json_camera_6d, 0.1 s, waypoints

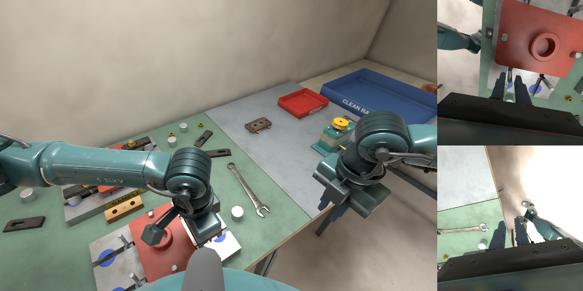R 238 139 458, 0 73 69, 55 57 -61, 20. L -42 192 462, 1 72 69, -53 -58 62, 20. Base. Camera 1407, 0 -72 -69
{"right": {"position": [0.238, 0.139, 0.458], "rotation": [0.835, -0.379, 0.399, 0.550, 0.573, -0.608], "gripper": 0.020}, "left": {"position": [-0.042, 0.192, 0.462], "rotation": [-0.848, 0.370, -0.379, -0.529, -0.583, 0.616], "gripper": 0.020}, "base": [0.000, 0.000, 0.000]}

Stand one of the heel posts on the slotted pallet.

{"right": {"position": [0.187, 0.145, 0.483], "rotation": [0.837, -0.381, 0.393, 0.548, 0.579, -0.604], "gripper": 0.020}, "left": {"position": [-0.051, 0.171, 0.443], "rotation": [-0.848, 0.369, -0.381, -0.530, -0.582, 0.617], "gripper": 0.050}, "base": [0.000, 0.000, -0.001]}
